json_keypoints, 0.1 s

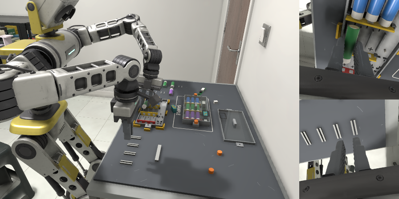R 360 -309 120, 0 1 -100, -17 -98 -1, 15. L 407 12 56, -15 -15 -98, 97 -19 -12, 17. Base. Camera 421 -857 516, 0 89 -45, 100 0 1
{"right": {"points": [359.8, -310.1, 239.9, 363.0, -292.4, 120.0, 357.0, -326.5, 119.8]}, "left": {"points": [424.6, 30.2, 173.3, 424.8, 8.6, 53.8, 388.7, 15.7, 58.2]}, "base": [0.0, 0.0, 0.000]}

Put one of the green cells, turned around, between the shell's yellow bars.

{"right": {"points": [359.7, -310.0, 240.0, 363.0, -292.3, 120.1, 357.0, -326.5, 119.9]}, "left": {"points": [425.6, 33.3, 163.3, 423.4, 12.0, 44.1, 392.1, 18.2, 47.9]}, "base": [-0.2, 0.0, 0.000]}
